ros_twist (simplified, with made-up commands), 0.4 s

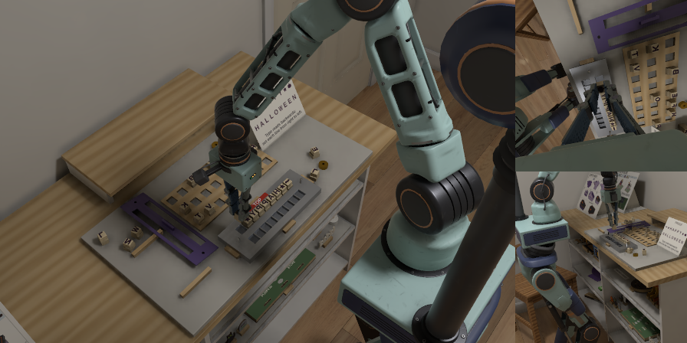R 407 102 107, 0 0 -100, 100 -1 0, 15. Base. Camera -126 626 1095, 44 -49 -76, -76 -65 -2

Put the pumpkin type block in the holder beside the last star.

twist: {linear: {x: -0.010, y: 0.005, z: -0.024}, angular: {x: -0.01, y: -0.02, z: 0.02}}
gripper: {position: 0.008}
cmd_vel: {linear: {x: 0.000, y: 0.000}, angular: {z: 0.000}}
